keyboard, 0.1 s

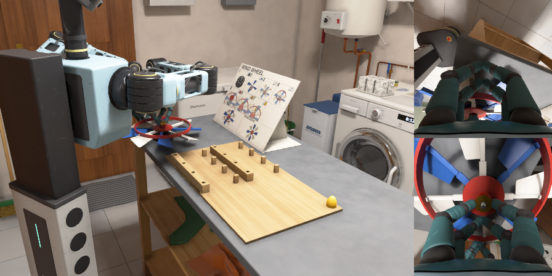R -195 477 1383, 0 100 -1, -71 -1 -71, 22, tips 18 -18 130, 19 20 130, -19 4 130, -19 -6 130. L -288 508 1498, 13 99 -11, 66 0 75, 0, tips 19 5 130, 19 -8 130, -19 -7 130, -19 6 131. Base. Camera 553, 0 37 93, 100 0 0

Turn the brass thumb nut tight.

R> d1 r1 w2 e7 x15
